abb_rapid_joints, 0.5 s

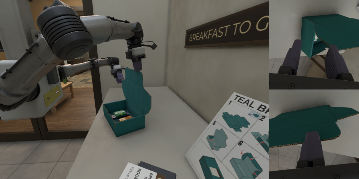R joints 125 29 -106 85 115 -88 37, 567 -139 319, 14 4 -99, 27 -96 0, 0. L joints 98 57 -88 117 106 -54 73, 496 154 197, 22 -63 -74, 17 -73 67, 44. Torso joints 198. Base. Camera 428 -761 408, 18 94 -30, 98 -20 -2
T_ROB_R: MoveAbsJ [125.3,28.6,-106.5,84.6,115.2,-88.0,36.8], vmax, fine, tool0;
T_ROB_R: g_MoveTo 0.0;
T_ROB_L: MoveAbsJ [98.0,56.5,-88.2,116.7,105.9,-54.3,73.2], vmax, fine, tool0;
T_ROB_L: g_MoveTo 44.1;
Set_torso [198.4];
Set_base [0.0,0.0,0.0];

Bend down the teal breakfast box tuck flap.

T_ROB_R: MoveAbsJ [127.4,33.9,-107.2,95.9,115.8,-86.4,42.1], vmax, fine, tool0;
T_ROB_L: MoveAbsJ [98.0,56.7,-88.2,116.9,105.8,-54.3,73.2], vmax, fine, tool0;
T_ROB_L: g_MoveTo 0.1;
